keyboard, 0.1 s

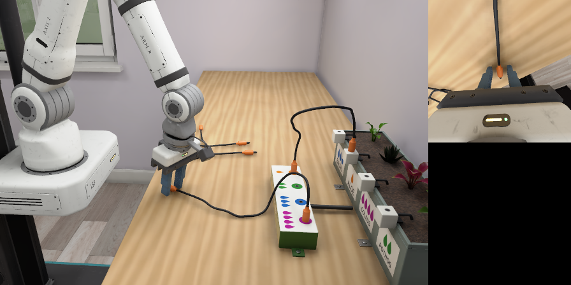R -102 451 752, -17 98 13, -62 0 -79, 32. Base. Camera 464, 0 41 91, 100 0 0

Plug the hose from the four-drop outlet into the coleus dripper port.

> x32
